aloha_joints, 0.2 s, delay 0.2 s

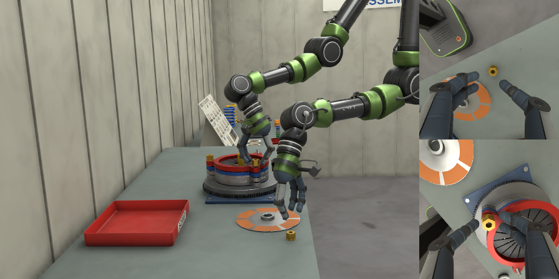R joints -31 34 46 28 -102 54, 526 98 131, 8 -3 -100, 92 -38 8, 34, tips 0 -26 145, 12 25 147, -12 25 147. L joints 26 -3 90 -22 -58 -140, 428 421 79, -4 -8 -100, 51 86 -9, 35, tips 0 27 145, 12 -25 147, -12 -25 146. Torso joints 839. Base. Camera 462 1613 519, 13 -97 -20, -99 -12 -6
[0.452, -0.060, 1.579, -0.378, -1.020, -2.440, 0.28, 0.000, 0.027, 0.145, 0.012, -0.025, 0.147, -0.012, -0.025, 0.146, -0.545, 0.600, 0.810, 0.493, -1.778, 0.945, 0.27, 0.000, -0.026, 0.145, 0.012, 0.025, 0.147, -0.012, 0.025, 0.147, 0.839, 0.000, 0.000, 0.000]

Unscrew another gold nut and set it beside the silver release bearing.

[0.453, -0.059, 1.577, -0.378, -1.019, -2.440, 0.27, 0.000, 0.027, 0.145, 0.012, -0.025, 0.147, -0.012, -0.025, 0.146, -0.532, 0.403, 1.124, 0.590, -1.303, 1.874, 0.27, 0.000, -0.027, 0.145, 0.012, 0.025, 0.147, -0.012, 0.025, 0.146, 0.839, 0.000, 0.000, 0.000]
